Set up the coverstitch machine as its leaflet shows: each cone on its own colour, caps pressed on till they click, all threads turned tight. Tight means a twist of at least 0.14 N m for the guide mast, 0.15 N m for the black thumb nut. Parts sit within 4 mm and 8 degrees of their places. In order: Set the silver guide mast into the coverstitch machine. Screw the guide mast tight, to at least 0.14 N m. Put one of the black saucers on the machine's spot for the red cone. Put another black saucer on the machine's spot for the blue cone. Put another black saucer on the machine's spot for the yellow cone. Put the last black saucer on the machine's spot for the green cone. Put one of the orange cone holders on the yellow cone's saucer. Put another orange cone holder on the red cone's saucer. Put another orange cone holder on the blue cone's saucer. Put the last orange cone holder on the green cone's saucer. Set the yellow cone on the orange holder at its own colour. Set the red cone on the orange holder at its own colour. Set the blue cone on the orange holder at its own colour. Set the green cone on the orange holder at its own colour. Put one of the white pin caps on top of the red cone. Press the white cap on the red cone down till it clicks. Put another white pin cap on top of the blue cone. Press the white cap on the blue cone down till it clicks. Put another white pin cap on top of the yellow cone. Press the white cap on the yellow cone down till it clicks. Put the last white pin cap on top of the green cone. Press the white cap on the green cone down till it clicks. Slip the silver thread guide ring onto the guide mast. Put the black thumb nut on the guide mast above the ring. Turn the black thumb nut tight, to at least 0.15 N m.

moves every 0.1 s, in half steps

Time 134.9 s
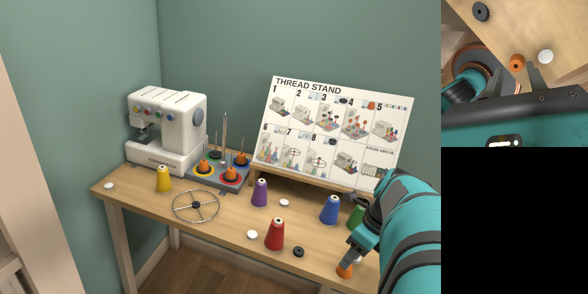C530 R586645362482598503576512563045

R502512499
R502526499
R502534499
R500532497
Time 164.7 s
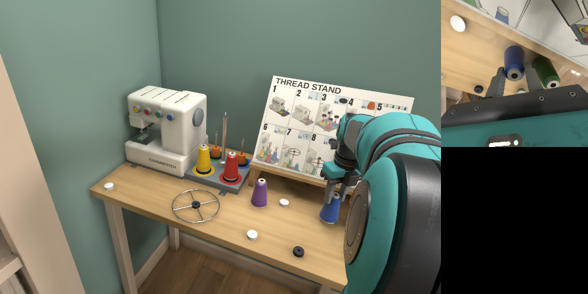C530 R590634408500600500597500525036

R443418510502498499500
R412420515
R392428519500496500500
R382434523
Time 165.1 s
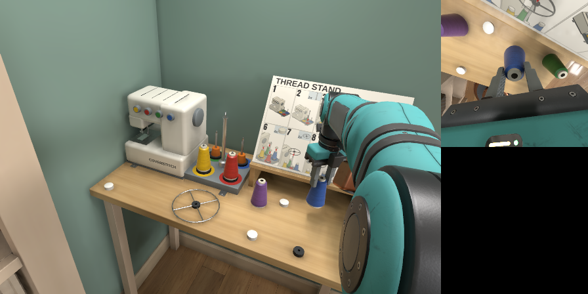C530 R576621411501600500597499526036

R379438525500496503500
R379440528500496503500
R381440534501496502500
R385440544501494502500
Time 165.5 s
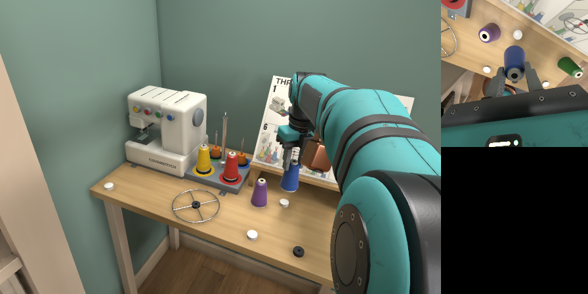C530 R555611416501600500596499528036

R390440556501494502500
R401440572500494503500
R416440586500494503500
R433440600501494502500
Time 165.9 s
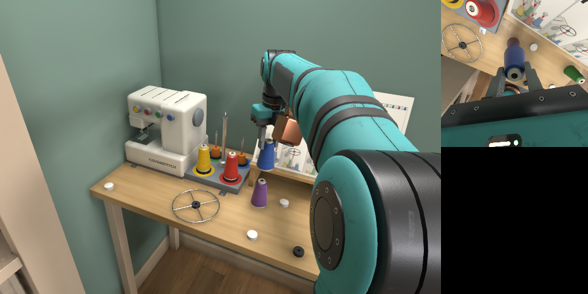C530 R538600429500600499595500532036

R447440610501494502500
R458440616501494502500
R467442618
R474450623501496502500
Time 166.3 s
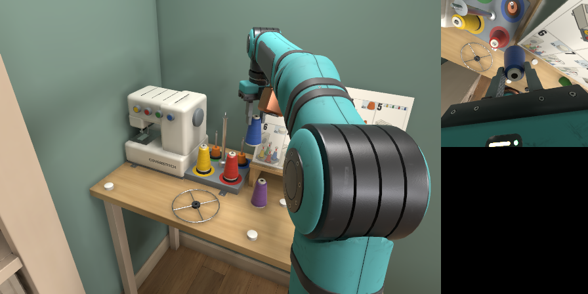C530 R531591449500600499594500534036

R476464624
R479500622502496499500
R482538614
R489564581
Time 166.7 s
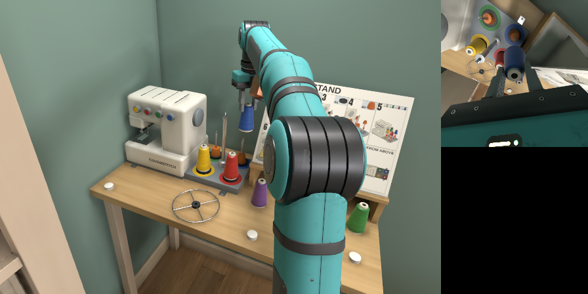C530 R527592470501600499593500536036

R495570549
R499548517501500502500
hold
R502504499
